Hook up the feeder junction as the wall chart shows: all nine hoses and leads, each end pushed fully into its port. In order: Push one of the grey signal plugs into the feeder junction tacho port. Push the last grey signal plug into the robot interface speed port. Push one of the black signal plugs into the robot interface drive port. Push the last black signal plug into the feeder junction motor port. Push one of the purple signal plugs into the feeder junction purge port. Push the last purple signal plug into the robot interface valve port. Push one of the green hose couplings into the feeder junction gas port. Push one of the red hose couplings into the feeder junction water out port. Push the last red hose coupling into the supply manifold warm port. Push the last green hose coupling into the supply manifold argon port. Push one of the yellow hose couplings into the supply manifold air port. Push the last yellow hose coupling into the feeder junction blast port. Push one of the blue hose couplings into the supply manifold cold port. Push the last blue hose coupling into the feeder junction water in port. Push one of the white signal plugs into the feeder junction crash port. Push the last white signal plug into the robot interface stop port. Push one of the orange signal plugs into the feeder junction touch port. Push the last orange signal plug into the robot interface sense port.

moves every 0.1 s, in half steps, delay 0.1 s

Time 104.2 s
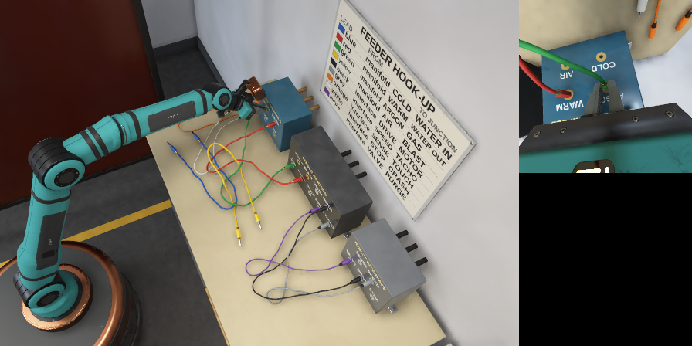C558 R511809514569565532458500591012

R495498497
hold
hold
R495496497
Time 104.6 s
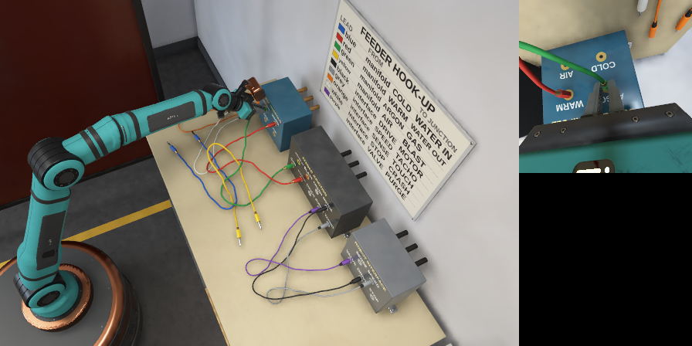C558 R511809514569564533458500591012

R495496497500502500500
hold
hold
hold
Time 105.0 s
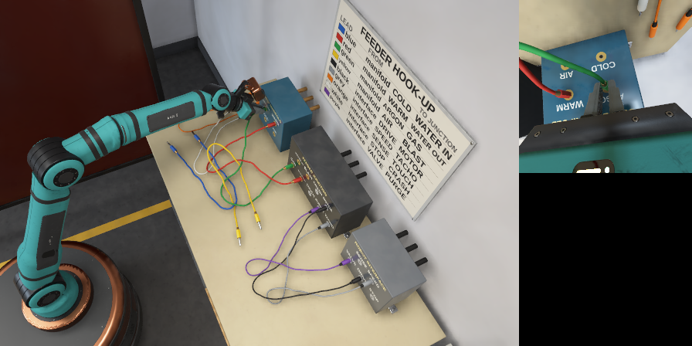C558 R511809514570564532458500591012

R498496499500500500500
hold
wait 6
R498496499500500500514
hold
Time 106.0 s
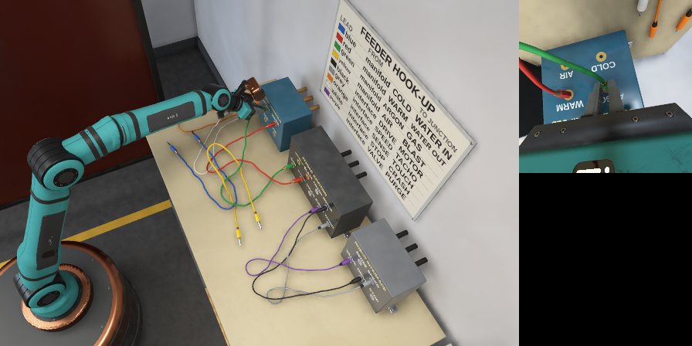C558 R511809514570564532458500591012

R498498499
hold
hold
R490484493
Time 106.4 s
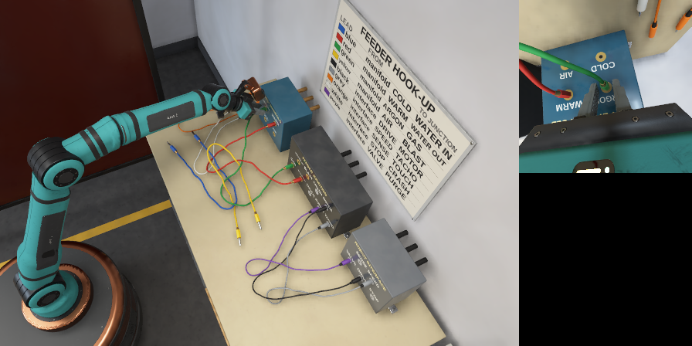C558 R511809514570564532458500591026

R474464484
R453440463501500503500
R435420437501500503508
R426416404498500504500
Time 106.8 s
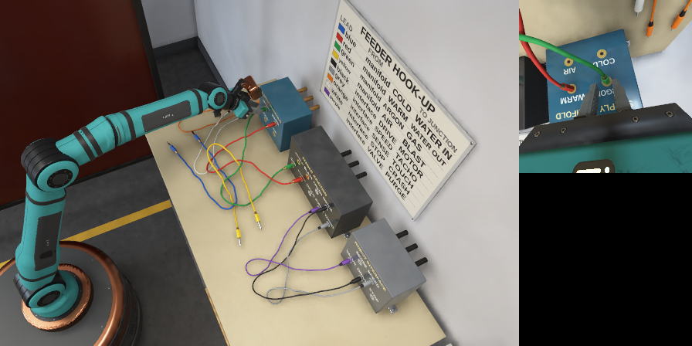C558 R507804511570564533458500591026

R423424376498500504534
R425432357497500505500
R425440348497500507535
R424442346496500509500
